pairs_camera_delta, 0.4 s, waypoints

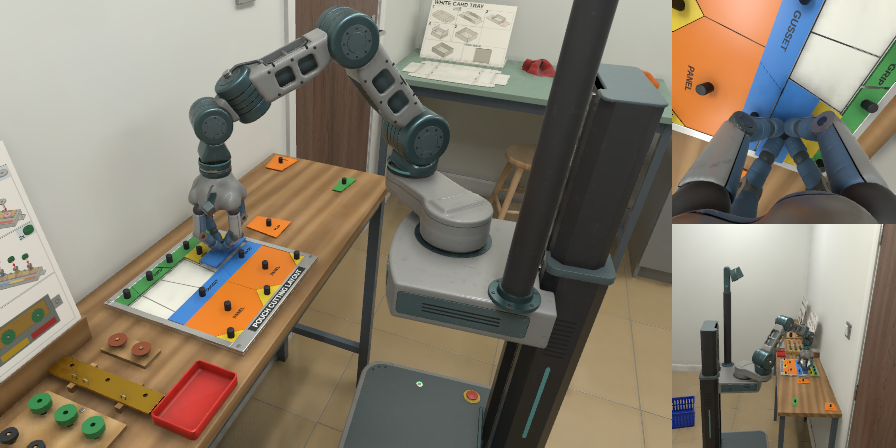R -233 37 1059, -4 85 53, -74 -38 56, 6, tips 0 -12 156, 12 0 157, 0 14 157, -13 0 156. Base. Camera 634, 3 -85 -53

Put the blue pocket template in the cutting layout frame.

position x=+1 y=+6 z=+4 rotation rx=+0.0 ry=+0.4 rz=+0.3 grip=-6 thumb thumb_x=+0 thumb_y=+13 thumb_z=-7 index index_x=-20 index_y=+0 index_z=-12 middle middle_x=-1 middle_y=-22 middle_z=-14 ring ring_x=+20 ring_y=+0 ring_z=-12 | base forward=+0 left=+0 turn_left=+0.0
